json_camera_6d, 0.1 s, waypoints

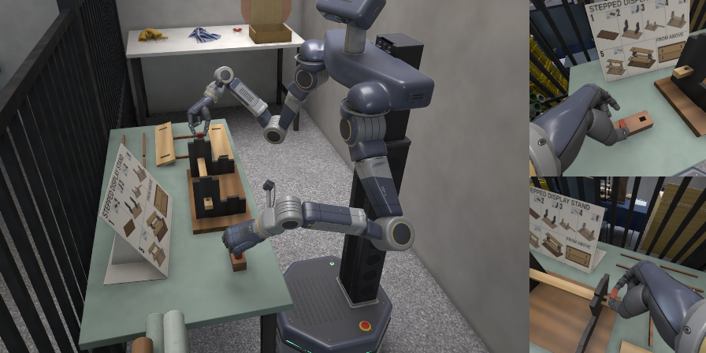R -244 -163 1582, 10 99 11, -98 11 -17, 8, tips 16 30 124, 16 62 125, 7 45 62, -10 43 56, -22 42 51. L -76 190 1207, -11 48 87, 98 -11 19, 24, tips 15 -20 124, 15 -73 125, 6 -43 74, -10 -40 66, -21 -39 60. Base. Camera 916, 0 -84 -55
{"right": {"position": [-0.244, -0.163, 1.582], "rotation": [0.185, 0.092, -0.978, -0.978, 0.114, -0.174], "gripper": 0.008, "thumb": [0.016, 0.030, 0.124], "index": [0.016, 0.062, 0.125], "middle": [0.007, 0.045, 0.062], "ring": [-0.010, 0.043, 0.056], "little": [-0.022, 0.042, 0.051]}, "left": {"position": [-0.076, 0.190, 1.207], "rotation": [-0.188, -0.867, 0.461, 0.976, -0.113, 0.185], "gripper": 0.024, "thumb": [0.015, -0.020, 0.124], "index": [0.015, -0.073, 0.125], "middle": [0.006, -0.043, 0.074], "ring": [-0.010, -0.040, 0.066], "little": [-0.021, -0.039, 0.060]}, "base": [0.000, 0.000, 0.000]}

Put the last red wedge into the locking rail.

{"right": {"position": [-0.250, -0.140, 1.585], "rotation": [0.184, 0.095, -0.978, -0.979, 0.108, -0.174], "gripper": 0.000, "thumb": [0.018, 0.049, 0.118], "index": [0.019, 0.044, 0.118], "middle": [0.007, 0.045, 0.063], "ring": [-0.011, 0.043, 0.056], "little": [-0.021, 0.042, 0.051]}, "left": {"position": [-0.075, 0.190, 1.206], "rotation": [-0.188, -0.868, 0.460, 0.976, -0.113, 0.185], "gripper": 0.024, "thumb": [0.015, -0.020, 0.124], "index": [0.015, -0.073, 0.126], "middle": [0.007, -0.043, 0.074], "ring": [-0.010, -0.040, 0.066], "little": [-0.021, -0.039, 0.060]}, "base": [0.000, 0.000, 0.000]}
